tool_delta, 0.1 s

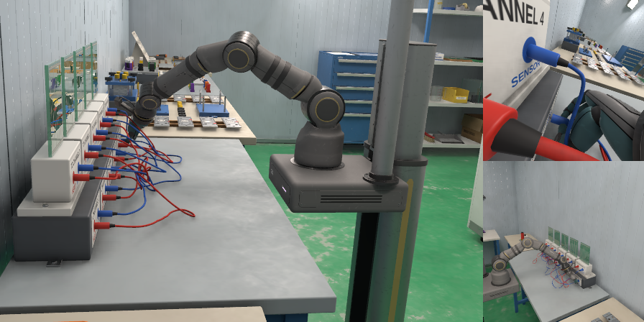R -340 410 1661, -45 89 -4, 5 7 100, 1, tips 11 29 89, 16 47 91, 5 38 53. Base. Camera 439, 1 26 97, 100 -5 0

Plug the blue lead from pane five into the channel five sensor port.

R505495501527495513499t506519489i504482487m500500500 B500500500
